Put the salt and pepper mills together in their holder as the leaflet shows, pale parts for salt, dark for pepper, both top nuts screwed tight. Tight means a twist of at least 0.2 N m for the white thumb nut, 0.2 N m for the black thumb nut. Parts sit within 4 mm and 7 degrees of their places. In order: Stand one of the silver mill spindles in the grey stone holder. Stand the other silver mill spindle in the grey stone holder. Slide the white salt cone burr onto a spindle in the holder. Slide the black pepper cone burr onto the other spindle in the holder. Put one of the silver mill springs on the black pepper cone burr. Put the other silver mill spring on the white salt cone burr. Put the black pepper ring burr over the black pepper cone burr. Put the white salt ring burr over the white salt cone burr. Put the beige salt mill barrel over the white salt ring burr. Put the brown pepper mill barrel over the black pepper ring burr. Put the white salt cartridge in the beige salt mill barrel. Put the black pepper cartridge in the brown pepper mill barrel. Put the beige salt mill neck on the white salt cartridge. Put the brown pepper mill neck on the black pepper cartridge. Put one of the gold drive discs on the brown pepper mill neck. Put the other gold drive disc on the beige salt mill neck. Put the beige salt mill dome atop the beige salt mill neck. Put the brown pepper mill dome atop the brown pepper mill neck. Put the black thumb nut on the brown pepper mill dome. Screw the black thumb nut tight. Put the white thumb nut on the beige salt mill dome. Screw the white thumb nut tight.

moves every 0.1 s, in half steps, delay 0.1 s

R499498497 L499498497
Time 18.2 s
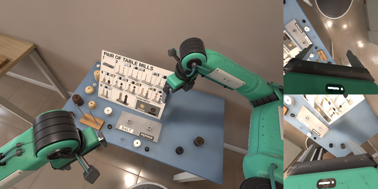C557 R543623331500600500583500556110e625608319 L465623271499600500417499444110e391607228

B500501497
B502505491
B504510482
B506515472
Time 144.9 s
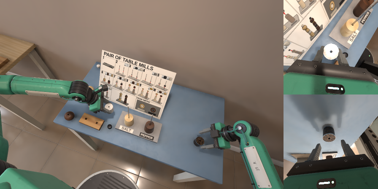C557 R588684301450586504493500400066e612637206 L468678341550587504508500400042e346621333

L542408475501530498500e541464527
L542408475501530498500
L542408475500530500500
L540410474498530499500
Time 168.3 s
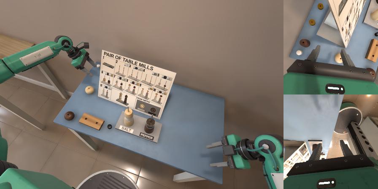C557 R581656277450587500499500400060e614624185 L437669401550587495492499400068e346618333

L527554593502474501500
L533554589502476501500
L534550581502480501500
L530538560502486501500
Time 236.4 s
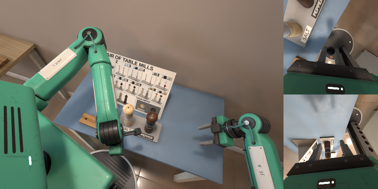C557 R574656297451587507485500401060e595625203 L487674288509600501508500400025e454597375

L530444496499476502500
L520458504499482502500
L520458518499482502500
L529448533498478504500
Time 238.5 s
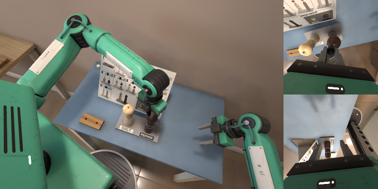C557 R574656298451587507485500401060e595625203 L519646319500600499573500431025e446587377

L509516500
L501514498
hold
hold
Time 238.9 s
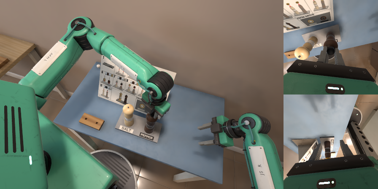C557 R574656298451587507485500401060e595625203 L521649319500600500572500431025e447589377

hold
L497500501500544500500
L497500501501588498500
L497500501501610498500
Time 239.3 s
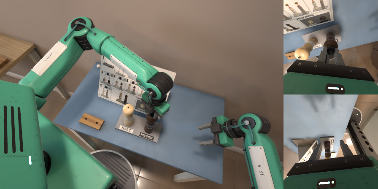C557 R574656298451587507485500401060e595625203 L521649319500600500565500424025e447589377

L496500500501612498500
L498500499501614498500e505524502
L498502499501614498500
L497502501501612498500
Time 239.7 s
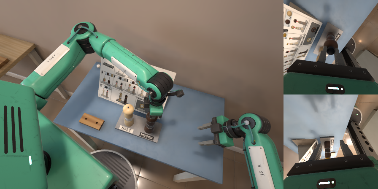C557 R574656298451587507485500401060e595626203 L521649319500600500490500400025e448594378

L497502501499612497500
L497502501499614497500
L497502501501612498500
L498502499502612496500
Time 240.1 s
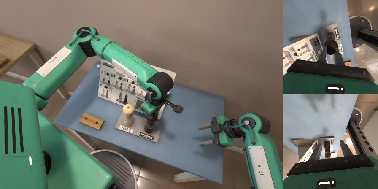C557 R574656298451587507485500401060e595626203 L521649319499600500421499438025e449599379

L498502499501612498500
L498502499499614497500
L498502499499614497500
L497502501499612497500
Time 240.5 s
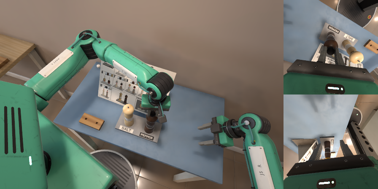C557 R574656298451587507485500401060e595626203 L521649319499600500401499514025e449603379

L497502501501612498500e502512501
L498502499501614498500
L496502498501612498500
L496502498499612497500
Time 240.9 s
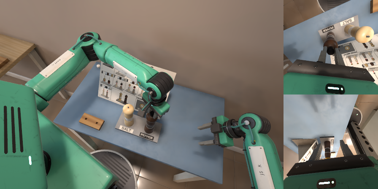C557 R574656298451587507485500401060e595626203 L521649319499600500442500582025e450606379

L497502501499612497500
L497502501499612497500
L498502499501606498500
L498502499501568498500
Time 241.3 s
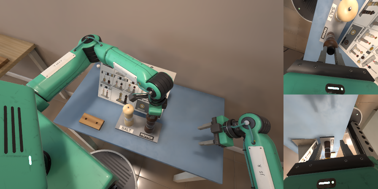C557 R574656298451587507485500401060e595626203 L521649319500600500519500598025e450609379

L498502499500526500500
hold
hold
L498498499500500500500
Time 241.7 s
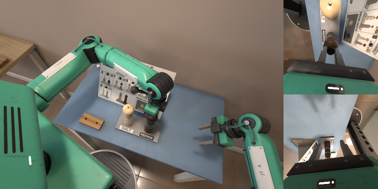C557 R574656298451587507485500401060e595626203 L521649319500600500547500588025e451610379

hold
hold
hold
L496498500500500500515
L496498500500500500513
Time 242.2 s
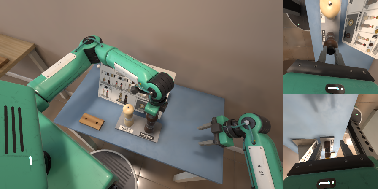C557 R574656298451587507485500401060e595626203 L522649319499600500548500588025e451609379

hold
hold
L498498499501496498500
L498500499499464497500
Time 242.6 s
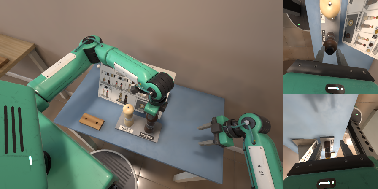C557 R574656298451587507485500401060e595626203 L521649319499600500548500588038e451609379

L496502498498422499500
L496502500499396502500
L496498498499388502500
L498498499499388502500
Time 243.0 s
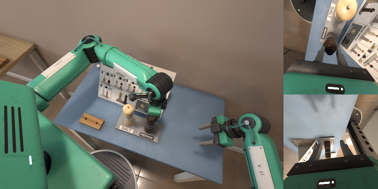C557 R574656298451587507485500401060e595626203 L521650319500600500493500600038e450608379

L496498498499390502500
L496498498499390502500
L496498498500390500500
L498498499502390501500
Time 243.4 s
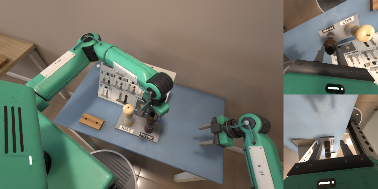C557 R574656298451587507485500401060e595626203 L521649319500600500430500572038e450606379

L498498499499388502500
L498498499499388502500
L497498501500388500500
L496498498500388500500
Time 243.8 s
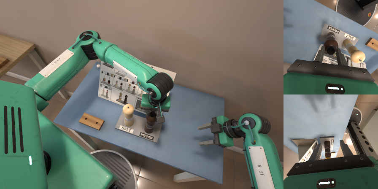C557 R574656298451587507485500401060e595626203 L521649319500600500400500500038e449603379

L496498498499388502500
L496498498499390502500
L498498499499390502500
L496498498500388500500e497476497
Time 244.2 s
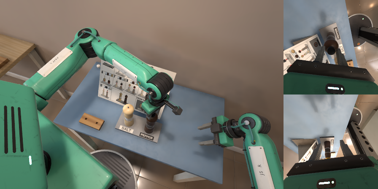C557 R574656298451587507485500401060e595626203 L521649319500600500431500428038e449600379

L496498500502388501500
L496498500501390503500
L498498499499390502500
L498498499500388500500
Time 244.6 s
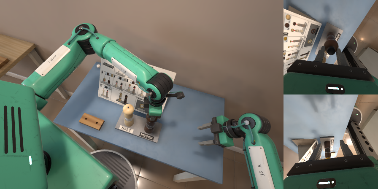C557 R574656298451587507485500401060e595626203 L521649319500600500503500400038e448595378

L498498499500388500500
L496498498499390502500
L496498498499392502500
L498498499500424500500
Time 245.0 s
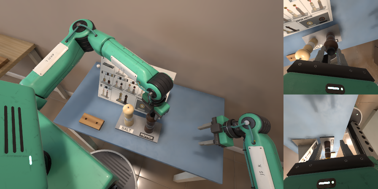C557 R574656298451587507485500401060e595626203 L521649319500600500574500433038e447590378

L498498499500466500500
hold
L496498500500500500472
L496498498500502500500
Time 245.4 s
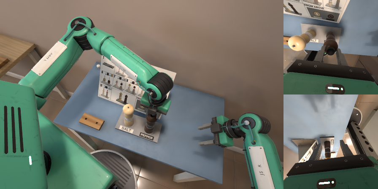C557 R574656298451587507485500401060e595626203 L521649319500600500593500462038e447588377

hold
hold
L497498501500504500500
L497498501500536500500
